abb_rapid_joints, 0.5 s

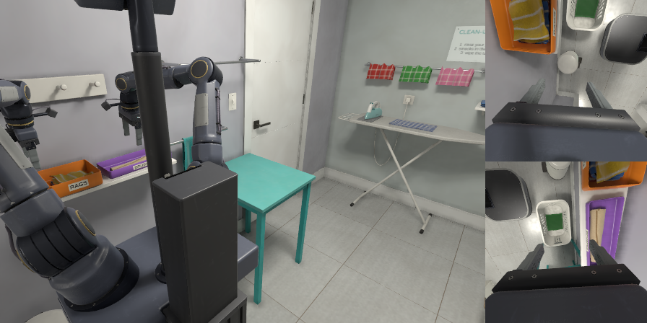R joints 6 24 28 84 -34 75 -64, 515 -186 439, 16 0 -99, 99 1 16, 91. L joints -8 29 13 77 -29 75 -63, 537 149 436, 15 0 -99, -99 -1 -15, 82. Torso joints 591. Base. Camera -529 267 796, 63 -66 -40, -72 -69 1
T_ROB_R: MoveAbsJ [6.2,24.1,27.8,83.6,-34.3,75.0,-63.6], vmax, fine, tool0;
T_ROB_R: g_MoveTo 90.7;
T_ROB_L: MoveAbsJ [-8.2,28.7,13.2,77.5,-29.1,74.7,-63.4], vmax, fine, tool0;
T_ROB_L: g_MoveTo 81.9;
Set_torso [590.6];
Set_base [0.0,0.0,0.0];

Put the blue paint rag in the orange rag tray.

T_ROB_R: MoveAbsJ [6.6,22.0,28.1,86.0,-33.0,75.6,-63.4], vmax, fine, tool0;
T_ROB_R: g_MoveTo 99.7;
T_ROB_L: MoveAbsJ [-3.6,19.9,12.8,86.2,-27.2,73.4,-67.7], vmax, fine, tool0;
T_ROB_L: g_MoveTo 99.9;
Set_base [-0.1,-0.1,0.0];
